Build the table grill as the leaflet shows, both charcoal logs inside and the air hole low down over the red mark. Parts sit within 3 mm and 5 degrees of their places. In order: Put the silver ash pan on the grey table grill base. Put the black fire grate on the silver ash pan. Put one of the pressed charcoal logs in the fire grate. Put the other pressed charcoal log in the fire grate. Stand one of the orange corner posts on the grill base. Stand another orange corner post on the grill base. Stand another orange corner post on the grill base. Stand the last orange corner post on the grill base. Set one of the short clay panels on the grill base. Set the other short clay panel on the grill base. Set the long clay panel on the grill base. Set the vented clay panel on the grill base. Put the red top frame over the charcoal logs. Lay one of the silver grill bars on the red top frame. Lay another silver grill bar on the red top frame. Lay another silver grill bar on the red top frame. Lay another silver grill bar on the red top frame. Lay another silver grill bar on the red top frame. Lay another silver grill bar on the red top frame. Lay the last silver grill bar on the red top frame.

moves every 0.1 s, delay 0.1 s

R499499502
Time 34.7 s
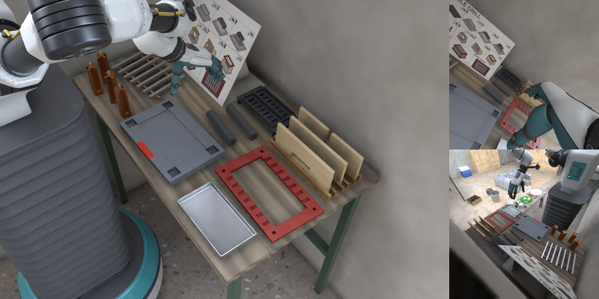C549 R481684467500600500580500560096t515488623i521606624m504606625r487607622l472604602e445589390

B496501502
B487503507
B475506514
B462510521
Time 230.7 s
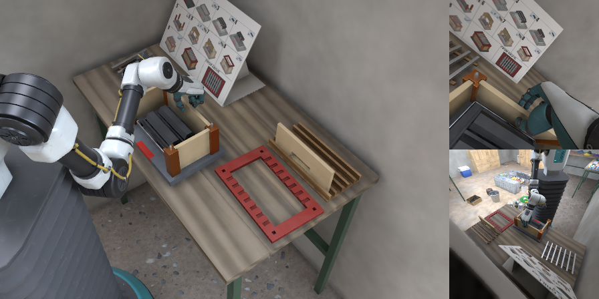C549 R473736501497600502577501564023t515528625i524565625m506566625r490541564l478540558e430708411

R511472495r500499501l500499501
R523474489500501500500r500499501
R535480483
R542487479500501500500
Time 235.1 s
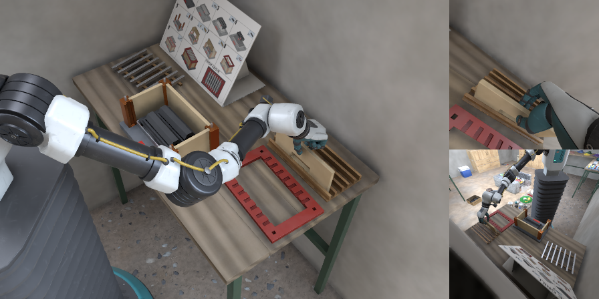C549 R557742463500600500581500559014t515532625i524561625m506561625r490540566l478539560e483680389

Rt500505500i500495500m500495500
Rt500503500i500494500m500495500
Rt501504498i500498499m500499499
Rt501509497i499497498m500498498r500500498l500501498
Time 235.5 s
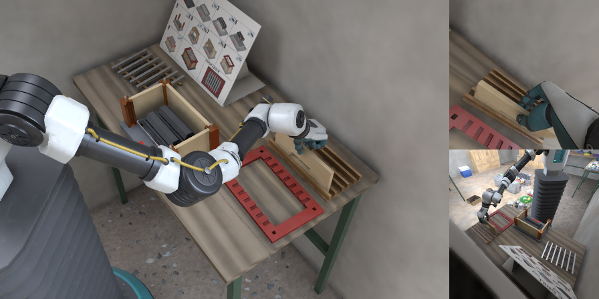C549 R557741463500600500581500559009t515533625i524557626m506557626r490540566l478539560e483680389

Rt502513496i499497498m500497498r500500497l501500497
R499498500t501511496i499496498l501501497
R499492500t501510497i499494498m499495498r500500497l501501497
R498483500r500500497
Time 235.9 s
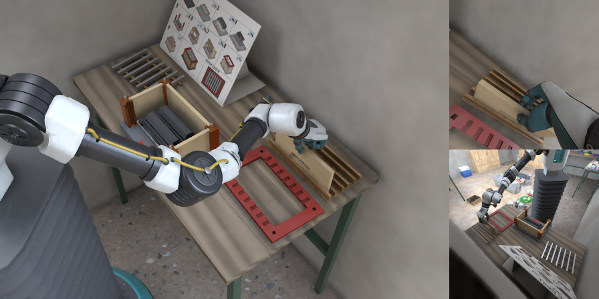C549 R557742463500600500581500559008t515536624i524559625m507559625r490540563l479539557e483680389

R498469500l500500498
R496457500r500500497l500500498
R489449503
R480448508499500499500r500501497l500501498
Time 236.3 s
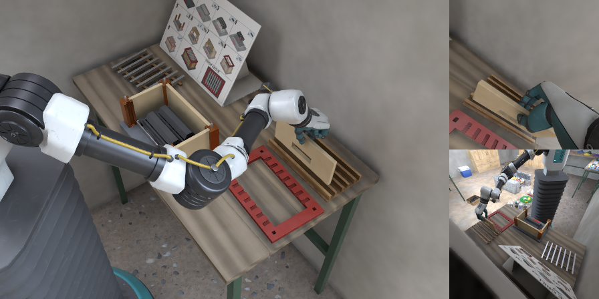C549 R557729463500600500581500559008t515535624i524558625m506558625r490540560l479540554e488674384

R470453513
R461460516499500500500
R455467519499499500500r500501499l500501498
R453473520499499500500
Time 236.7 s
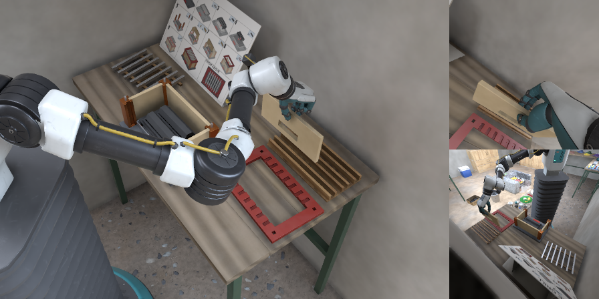C549 R543711469501600499580499559008t515535624i524558625m506558625r490541557l478541552e494659378

R451478522
R450481522499500500500r499501499
R450484523
R452486522499499499500
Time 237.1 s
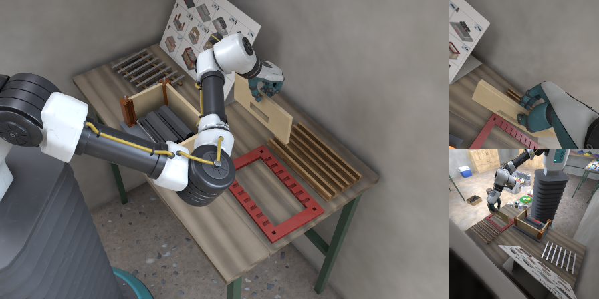C549 R521702479502600498580500560008t515535624i524558625m506558625r490542556l478542551e486676388

R457489519
R464491516
R475494511499500500500
R488496504
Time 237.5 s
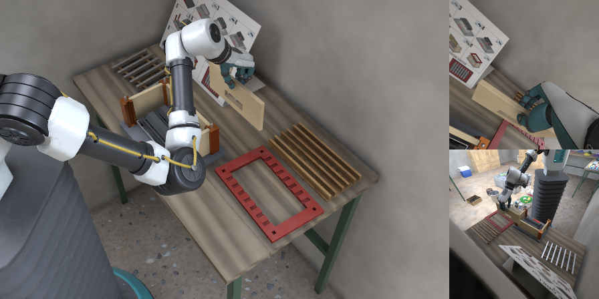C549 R506699485503600498580499560008t515535624i524558625m506558625r489542556l478542551e474689400

hold
hold
hold
hold
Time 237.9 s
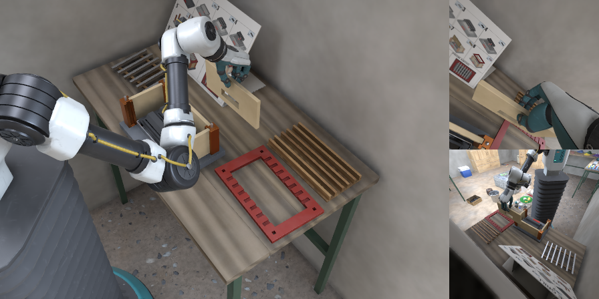C549 R505699485503600497580500560008t515535624i524558625m506558625r489542556l478542551e471691403

hold
R498498501
hold
hold
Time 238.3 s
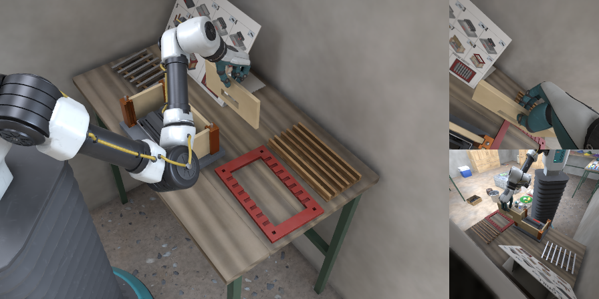C549 R505699486503600497580500560008t515535624i524558625m506558625r489542556l478542551e471691404

hold
B498503500
B494510500
B487520500
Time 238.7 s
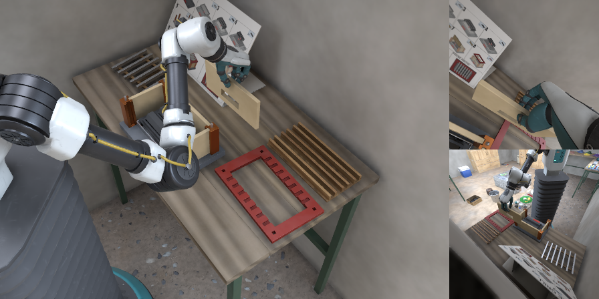C549 R505699485502600497580500560008t515535624i524558625m506558625r489542556l478542551e470691404

R494495498 B481530500
B476538500
B474542500
B473543500
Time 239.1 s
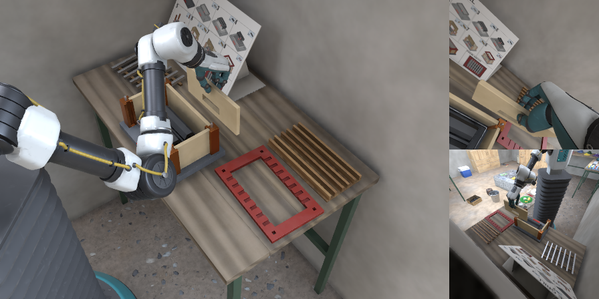C549 R489699479503600497580500560008t515535624i524558625m506558625r489542556l478542551e457691398

B474541500
B477536501
B483527501
B489518500
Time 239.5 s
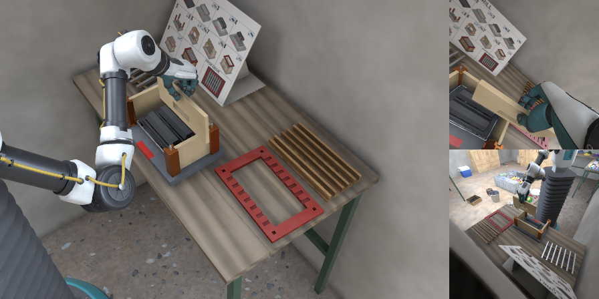C549 R470698471503600497580499560008t515535624i524558625m506558625r489542556l478542551e439691390

hold
hold
hold
hold
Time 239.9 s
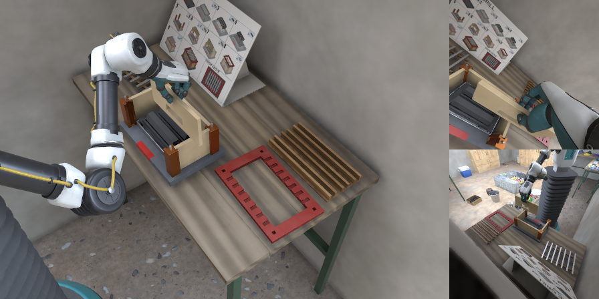C549 R468699470503600497580500560008t515535624i524558625m506558625r489542556l478542551e434691388

hold
hold
hold
hold
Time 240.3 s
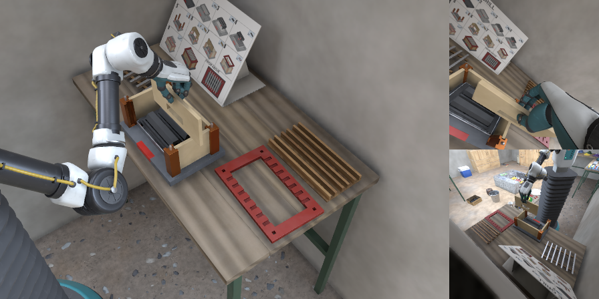C549 R467699470503600497580500560008t515535624i524558625m506558625r489542556l478542551e433691388

hold
hold
R499498500
R491497503
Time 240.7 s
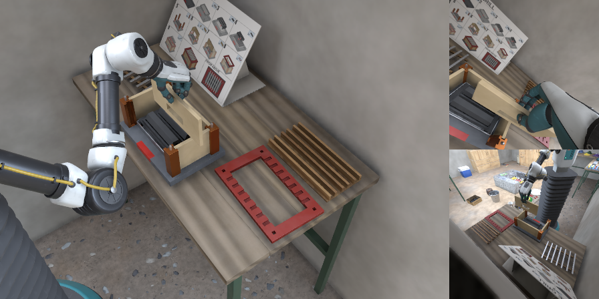C549 R468699470503600497580500560008t515535624i524558625m506558625r489542556l478542551e434691388

R479496508
R467496513499499499500
R459498517
R458502517
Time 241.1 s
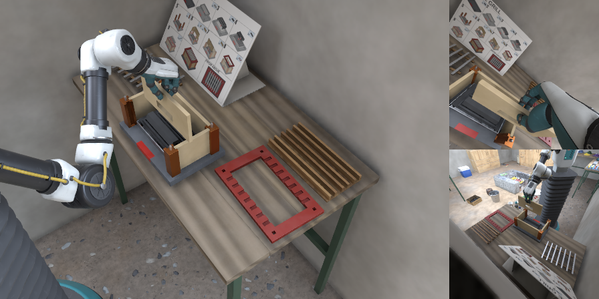C549 R456699475503600496579500561008t515535624i524558625m506558625r489542556l478542551e419698399

R463507515
R473511510499500500500
R486514505
R495512501
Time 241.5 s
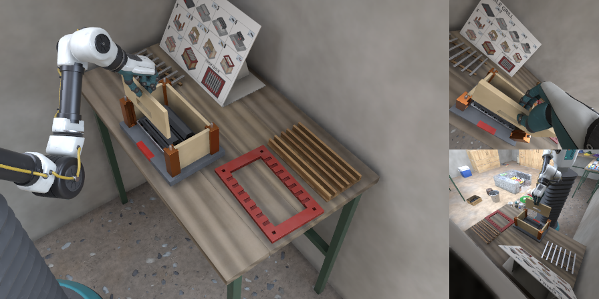C549 R445703479503600495579500561008t515535624i524558625m506558625r489542556l478542551e405701405

R498507499
R498502499
hold
R498498500
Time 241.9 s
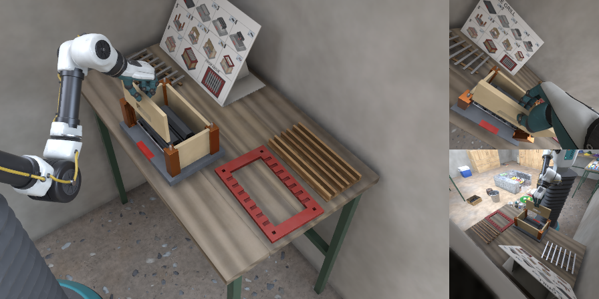C549 R445707479503600495579500561008t515535624i524558625m506558625r489542556l478542551e403703404

R498498500
hold
hold
hold
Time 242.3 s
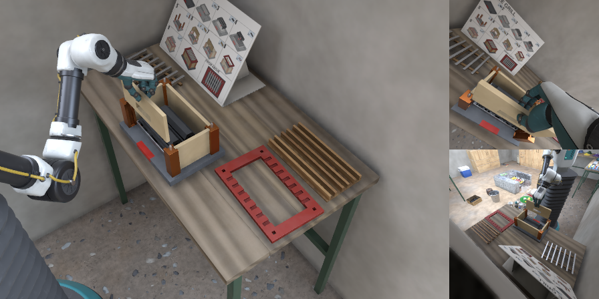C549 R444707480503600495579500561008t515535624i524558625m506558625r489542556l478542551e403703404

hold
R499497498
hold
hold
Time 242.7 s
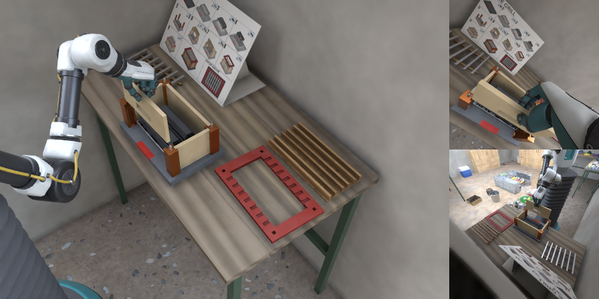C549 R445707479503600495579500561008t515535624i524558625m506558625r489542556l478542551e403703404

hold
R498499500499500499500
R498501500499500498500
R498503500499500498500
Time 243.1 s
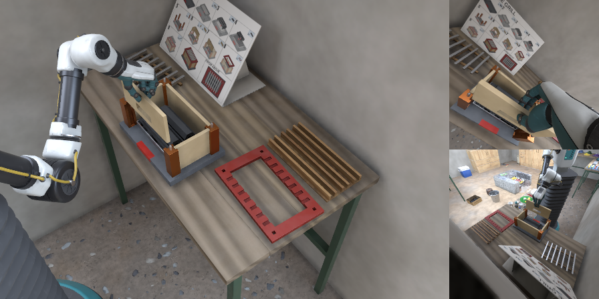C549 R444707480504600494579500561008t515535624i524558625m506558625r489542556l478542551e403703404

R498504499
R498504499
R498504500
R497503501
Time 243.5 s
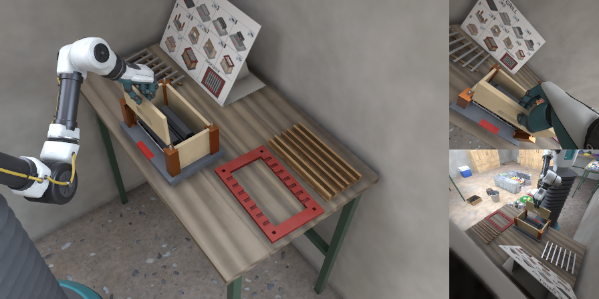C549 R444710480505600494579500561008t515535624i524558625m506558625r489542556l478542551e401704403

R496501502
R497499502
R498498501
hold
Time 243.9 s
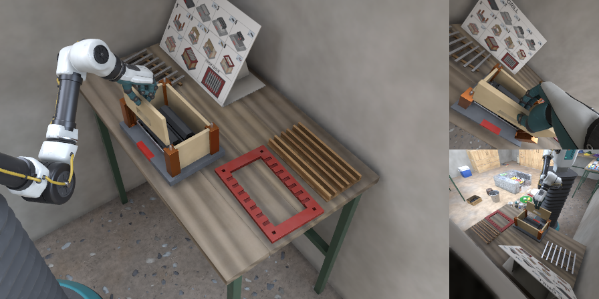C549 R444711481505600494579500561008t515535624i524558625m506558625r489542556l478542551e400704403

hold
hold
R500498499501500500500
R500499499502500501500
R500500498
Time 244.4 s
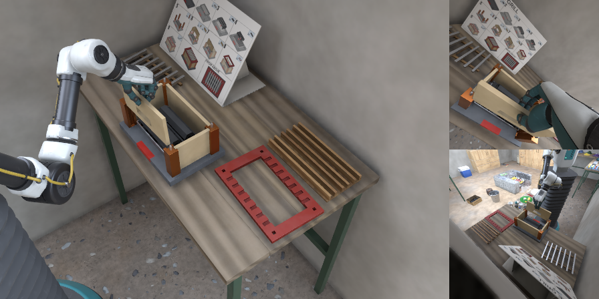C549 R444711481505600494579499561008t515535624i524558625m506558625r489542556l478542551e400704403

R499499497501500501500
R499499497501501501500
R499499498501501501500
R500499498502500501500
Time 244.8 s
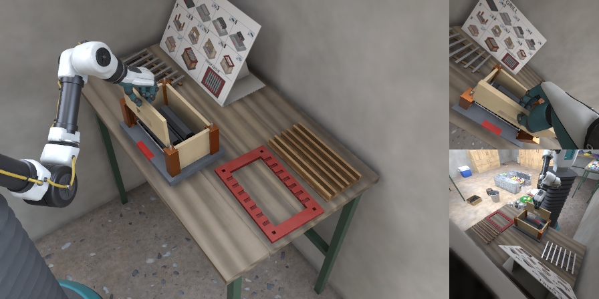C549 R444712480503600496579500561008t515535624i524558625m506558625r489542556l478542551e401704402

R501499497
R501500497501500501500
R499499498501500501500
hold
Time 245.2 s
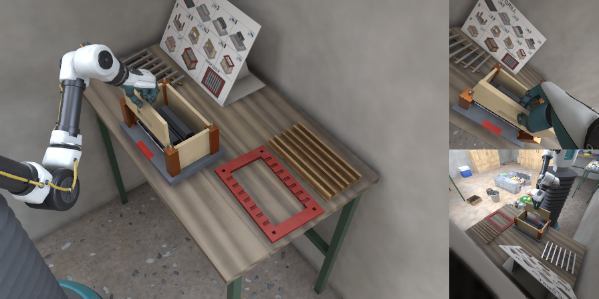C549 R445713479502600498579500561008t515535624i524558625m506558625r489542556l478542551e403705399

hold
hold
R499502499
R499507499
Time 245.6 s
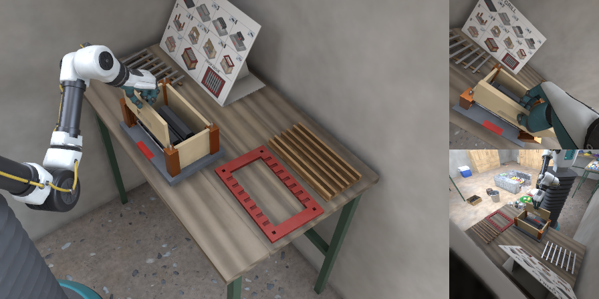C549 R444713479501600498579500561008t515535624i524558625m506558625r489542556l478542551e403705399

R499512499
R499516499
R499520499
R498521499
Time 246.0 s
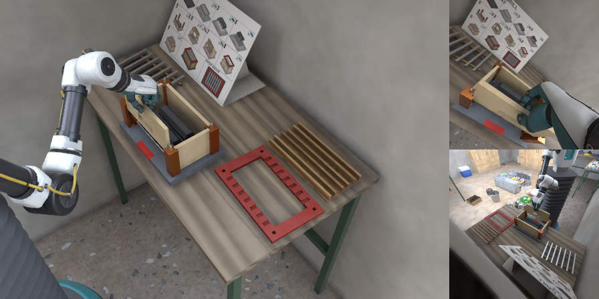C549 R445719479501600498579500561008t515535624i524558625m506558625r489542556l478542551e402706397

R498521500
R499521499
R499518499
R499514499
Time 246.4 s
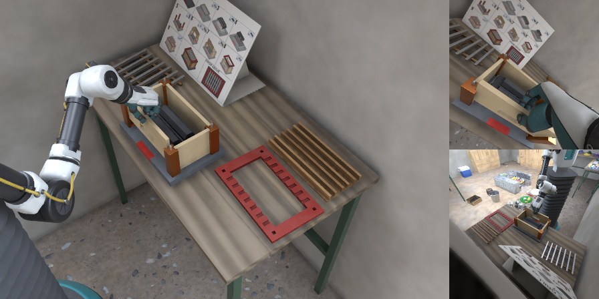C549 R444729479501600498579500561008t515535624i524558625m506558625r489542556l478542551e400707393

R499511499t500510497r500501500
R499508500
R499505500
R499503500
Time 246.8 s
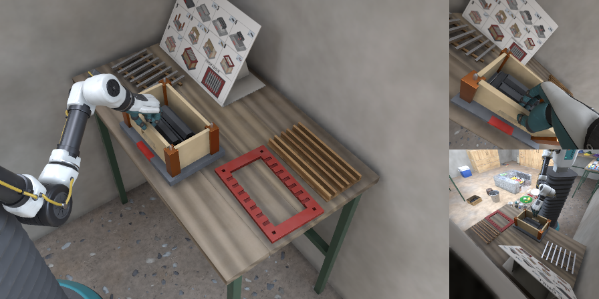C549 R445735479501600498579500561008t514535624i524558625m506558625r490543556l478542551e400708392

R499501499
hold
hold
R499500499t500505499i499497499m500497499
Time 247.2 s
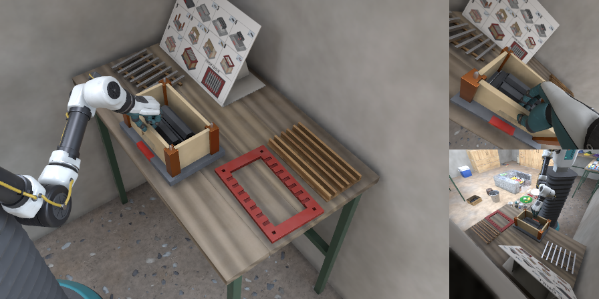C549 R445736479501600498579500561008t514535624i524558625m506558625r490543556l478542551e399708391

Rt499500500i500499500m500499500
Rt500498500i500502500m500502500
Rt500496500i500505500m500505500
Rt500494500i500507500m500507500r500499502l500499501
R499498500t501495500i500506500r500500504l501497503
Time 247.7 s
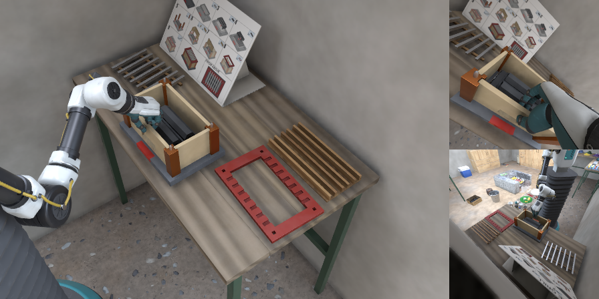C549 R445737479501600498579500561014t514532624i524561625m506561625r490543556l478542551e399708391

Ri500503500r500499504l501498505
hold
R498497500r500497504l500500502
R498495500r500498505l500501503
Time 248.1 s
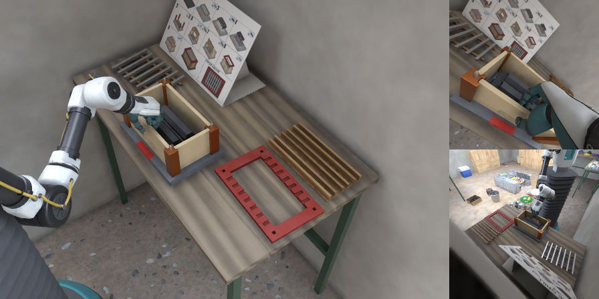C549 R445737479501600498579500561022t515528624i524565625m506566625r490542561l479539555e399708391

R499491500
R499488500l500500503
R499486500r500500501
R499486499
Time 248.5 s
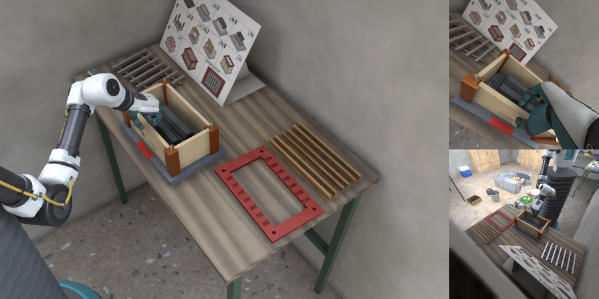C549 R444733479501600498579500561022t515528624i524565625m506566625r490540565l478540558e400708392

R499489499l501500501
R499494500
hold
hold
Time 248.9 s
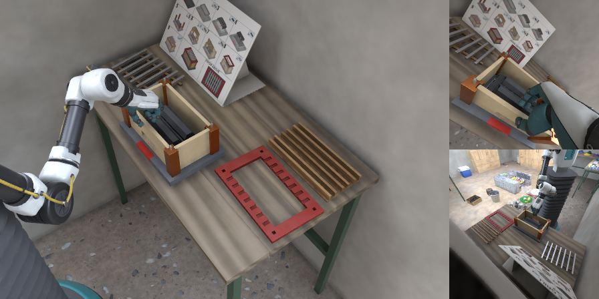C549 R444730479501600498579500561022t515528624i524565625m506566625r490540566l479539560e400708393

hold
hold
hold
R499499500
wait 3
R503484497500502500500t500491500i500509500m500509500
R510471492500503500500
R522468483501504500500i500508500
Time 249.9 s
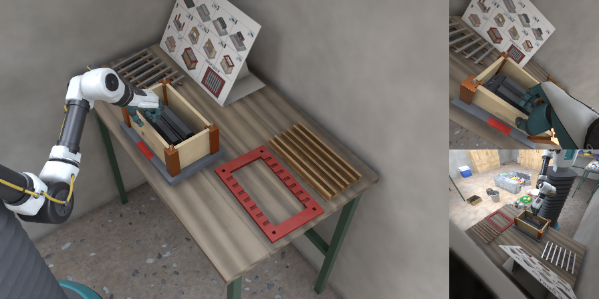C549 R445728479501600498580500560025t515526625i524567625m506567626r490540566l479539560e401707393

R533475475500506500500
R541484469500507500500
R543492468500507500500
R543498467500506500500
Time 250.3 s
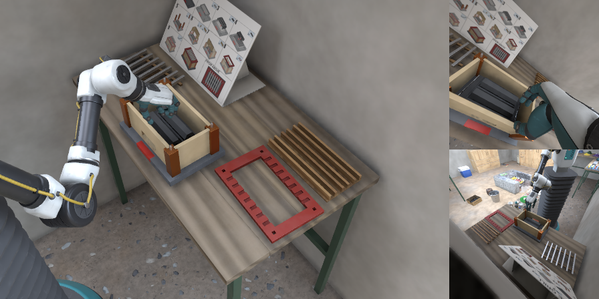C549 R458718470501600499585500553040t515519624i524575625m506574626r490540566l479539560e418702386

R543502468500506500500
R543505468500507500500
R543507468500507500500
R543509469500507499500
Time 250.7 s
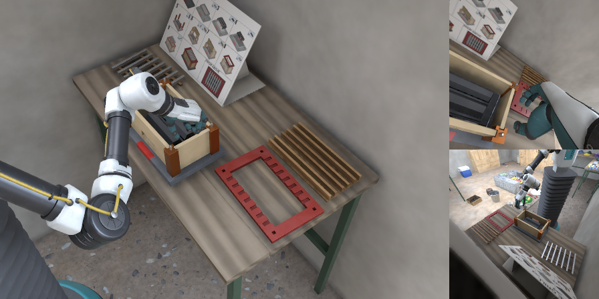C549 R477720456501600499589500545040t515519624i524575625m506575626r490540566l479539560e440687367

R543511469500507499500
R542514469500507500500
R541516470500506500500
R537518473500506500500
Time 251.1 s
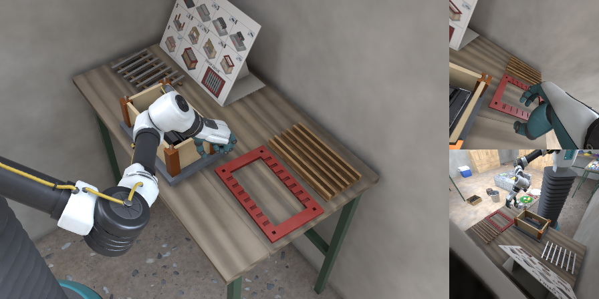C549 R496725443501600498593500536040t515519624i524575625m506575626r490540566l479539560e454666356

R533521476500505499500
R524523482500505499500
R515522488500504499500
R506514495
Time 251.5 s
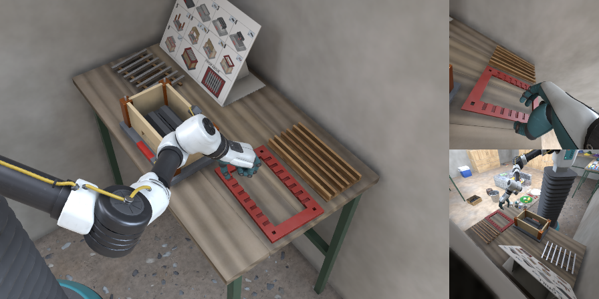C549 R511734433501600499596500528041t515519624i524575625m506575626r490540566l479539560e453666354

hold
R498499500500500500500
hold
hold
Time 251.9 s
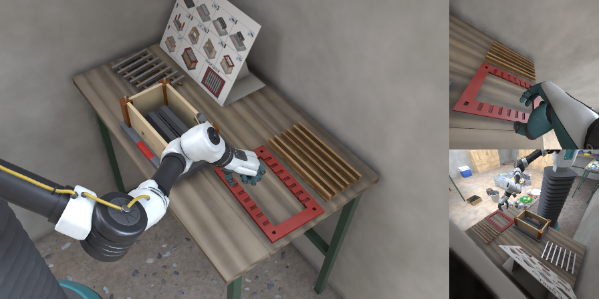C549 R512739432501600499596500527041t515519624i524575625m506575626r490540566l479539560e451671355

B500499501
B502493510
B507482527
B512470544
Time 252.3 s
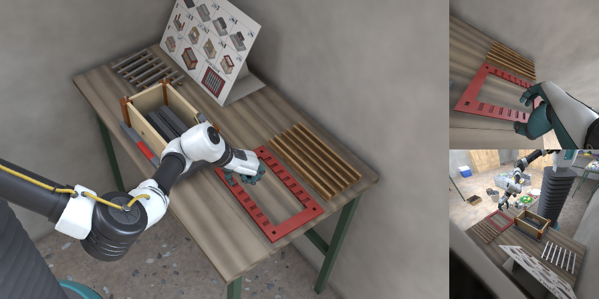C549 R512738434501600499596499528041t515519624i524575625m506575626r490540566l479539560e452671356

B515461557
B516458562
B516460558
B513466549
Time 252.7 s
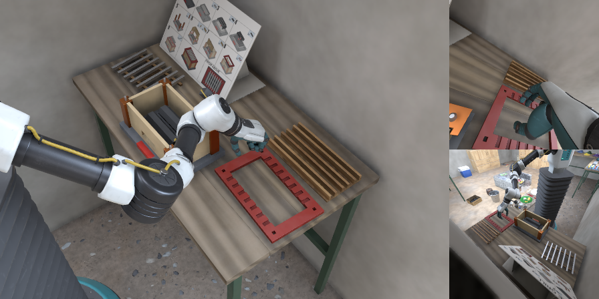C549 R518739464500600499591500542041t515519624i524575625m506575626r490540566l479539560e468672379

B508478533
B504491515
hold
hold
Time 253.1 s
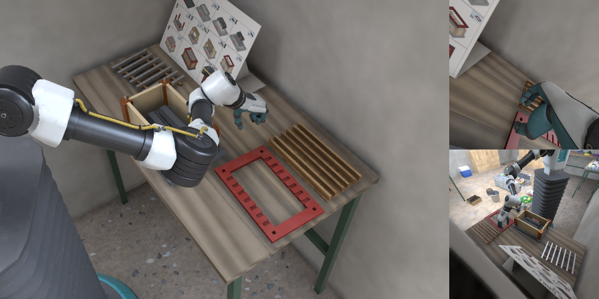C549 R518739486501600498586500551041t515519624i524575625m506575626r490540566l479539560e479670395

R500497498
hold
hold
hold
